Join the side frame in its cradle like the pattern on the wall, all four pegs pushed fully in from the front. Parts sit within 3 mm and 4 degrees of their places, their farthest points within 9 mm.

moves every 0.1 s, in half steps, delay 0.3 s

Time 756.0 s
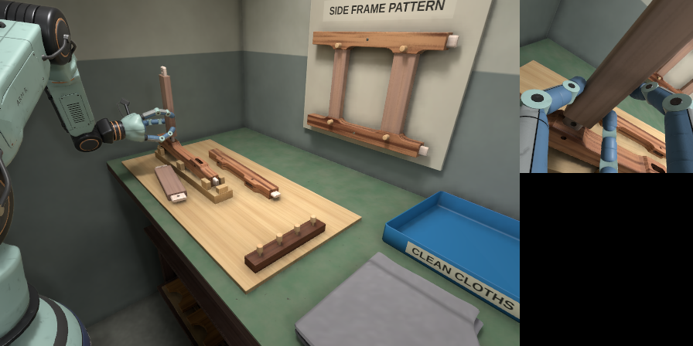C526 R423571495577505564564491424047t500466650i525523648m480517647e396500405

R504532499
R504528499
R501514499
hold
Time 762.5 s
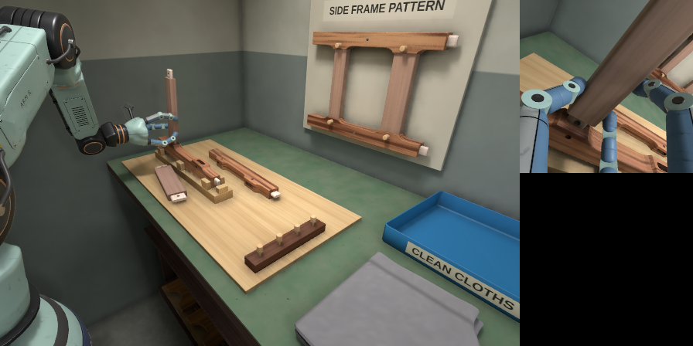C526 R425575495577507564564489424050t500466650i529524649m478517647e397502406

R500512500
R501510499
R501508499
R500506500
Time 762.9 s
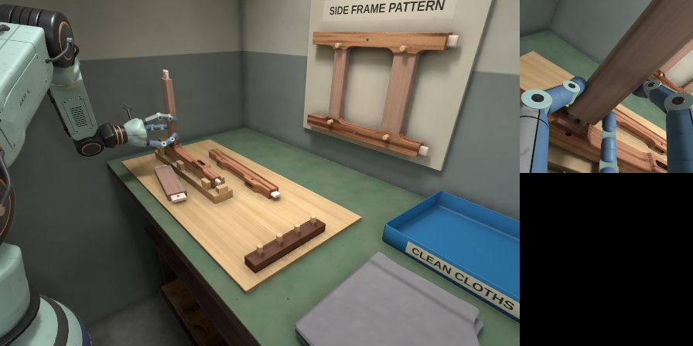C526 R424576494577507564564488424050t500466650i528524649m478517647e397502405

R500504500
hold
hold
hold
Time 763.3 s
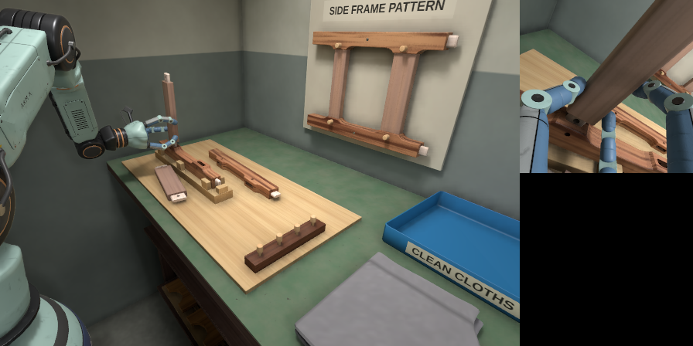C526 R424578494577507564564488424050t500466650i528524649m477517647e396503406

R499506499
R499514499
R501520499
R501526499
R501534499
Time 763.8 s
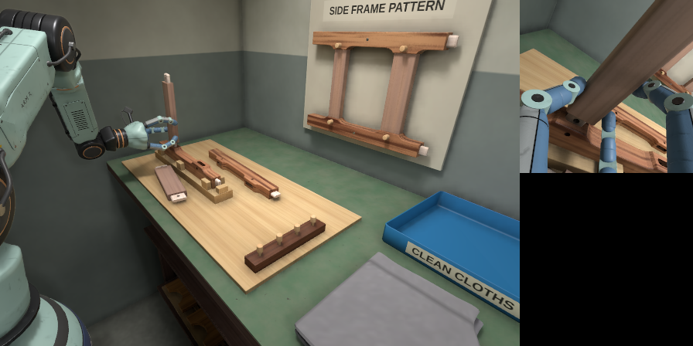C526 R424578494577507564564488424050t500466650i528524649m477517647e396504406

R504540499
R506544497
R506542497
R506542497
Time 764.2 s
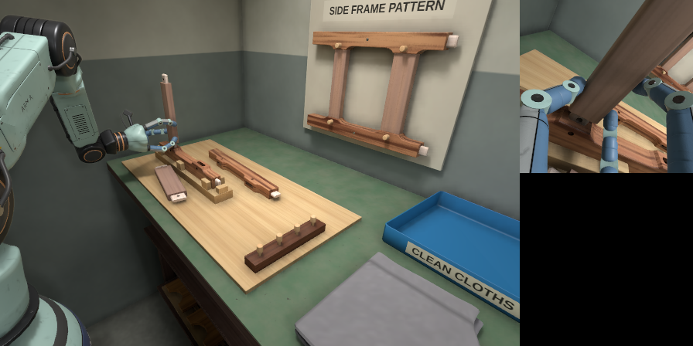C526 R424580494577505564564490424049t500465650i530522649m482517646e396506408

R506542497
R506534497
hold
hold
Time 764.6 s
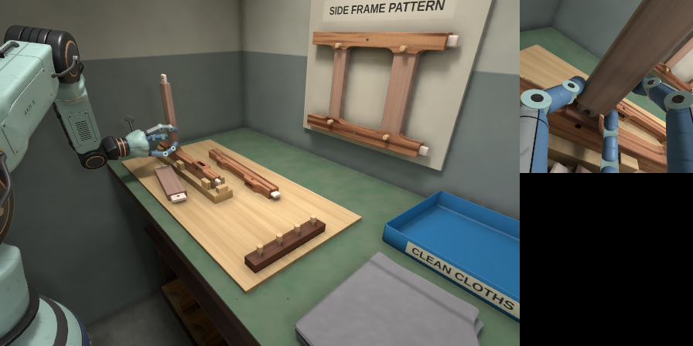C526 R424585494577505564564490424049t500465650i530521649m482517646e395510409

R506512497
R504502496
R503494497497500500500
R503486497
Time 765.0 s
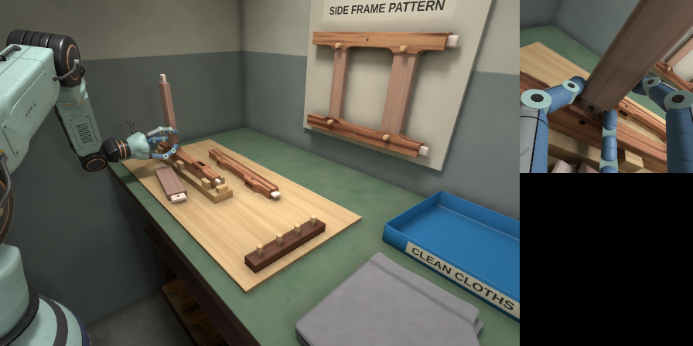C526 R424587494576505564564490424048t500465650i531521649m482515646e395512410

R503478497501500499500i495490498m500497500
R501476499i498490498m502498499
R500486500i499489499m505497499
Rt500514496m507496498
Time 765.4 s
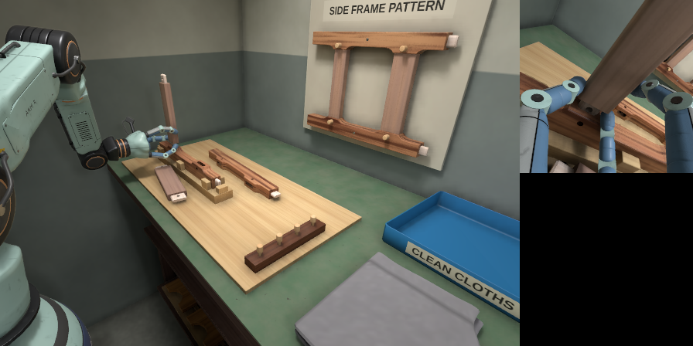C526 R424586494576506564565489424048t500466650i527522649m478514647e396509409

Rm508496498
R500498500
R500494500
R500482500
